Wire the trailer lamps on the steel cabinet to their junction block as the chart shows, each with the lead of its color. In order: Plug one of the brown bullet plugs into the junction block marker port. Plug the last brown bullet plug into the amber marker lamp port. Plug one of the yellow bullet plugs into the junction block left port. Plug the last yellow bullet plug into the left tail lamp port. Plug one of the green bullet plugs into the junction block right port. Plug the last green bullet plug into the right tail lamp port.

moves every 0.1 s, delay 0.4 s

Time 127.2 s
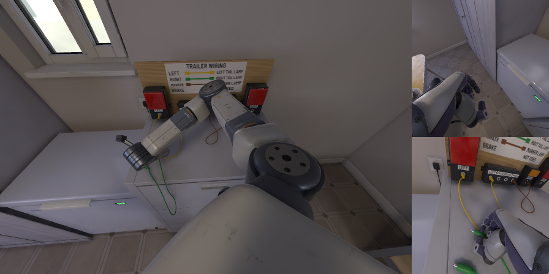C545 R439629350468593520550499587001t518534606i519557607m507544563r490541557l478541552e507560360 L360591224514592537599486497010t517471607i517435608m507456574r490460566l479461560e401558126 E447546

R539495537501517498500t500505498r500501499e532496503
R539497537501517498500t500502499i500497498e531499502
R538498538501517498500e528499500
R537500538501517497500m500500501r500500501
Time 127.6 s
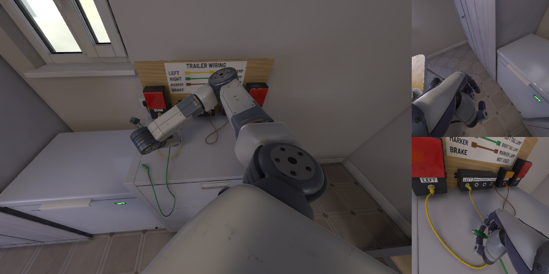C545 R454623363477593530572496569002t518534606i519557608m507545563r490542557l478541551e515551362 L360591224514592537599486497010t517471607i517435608m507456574r490460566l479461560e401558126 E447546

R537501538501518497500l500500501
R536502538501519497500
R534504538501520497500
R528505535501520497500
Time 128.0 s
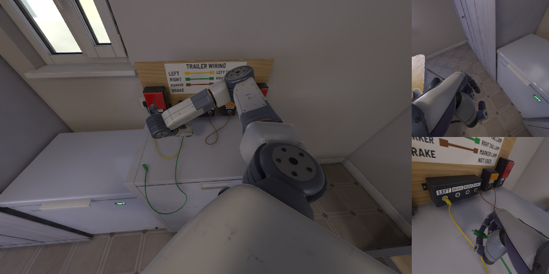C545 R470621379487593535586493550002t518534606i518557607m507545563r490543556l478541551e528550363 L360591224514592537599486497010t517471607i517435608m507456574r490460566l479461560e401558126 E447546

R520505528501517498500
R512505520501511499500
R507504513501506499500
R503503508
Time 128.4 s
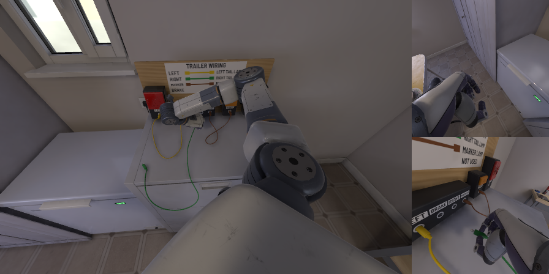C545 R487622396503593538597488522002t518534606i518558607m507545564r490543557l478541552e535552363 L360591224514592537599486497010t517471607i517435608m507456574r490460566l479461560e401558126 E447546

R502502504
R501502502
hold
hold
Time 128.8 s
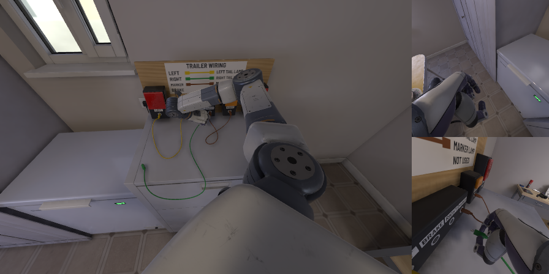C545 R492624403510592538599487508002t518534606i518557607m507545564r490543557l478541552e534553362 L360591224514592537599486497010t517471607i517435608m507456574r490460566l479461560e401558126 E447546

R499500500
hold
hold
hold
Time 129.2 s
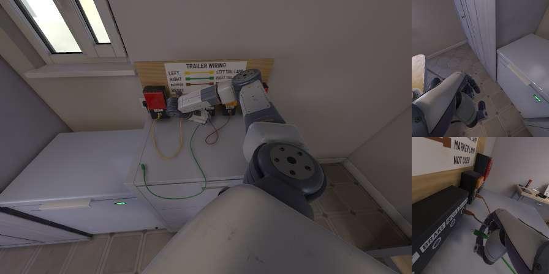C545 R492625405510592538599486507002t518534606i518557607m507545564r490543557l478541552e533553363 L360591224514592537599486497010t517471607i517435608m507456574r490460566l479461560e401558126 E447546

R500500506
R499499512500499500500
R498499517499498500500
R498499519
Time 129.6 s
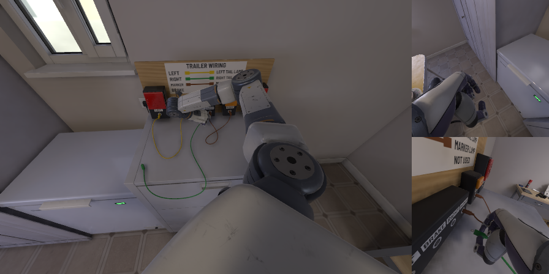C545 R492625405510592538599486507002t518534606i518557607m507545564r490543557l478541552e533553363 L360591224514592537599486497010t517471607i517435608m507456574r490460566l479461560e401558126 E447546

R499500518500499500500
R499500514
R499500510
R499499507500499500500
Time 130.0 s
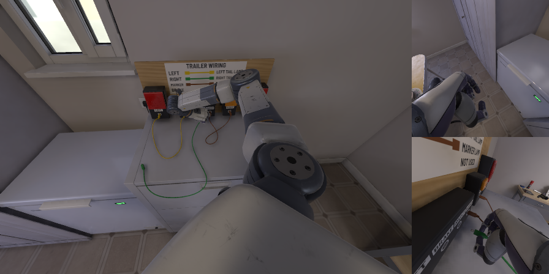C545 R491624411510592537599486509002t518534606i518557607m507545564r490543557l478541552e531553363 L360591224514592537599486497010t517471607i517435608m507456574r490460566l479461560e401558126 E447546

R500500506
R500500506
R500500505
R499500504
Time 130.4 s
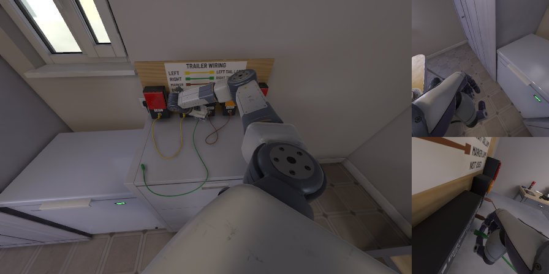C545 R491624415509592537599486509002t518534606i518557607m507545564r490543557l478541552e530553363 L360591224514592537599486497010t517471607i517435608m507456574r490460566l479461560e401558126 E447546

hold
Rt501504498i501495498
R500500502m500500499r500500499l501500499
Rt501505498i501494498
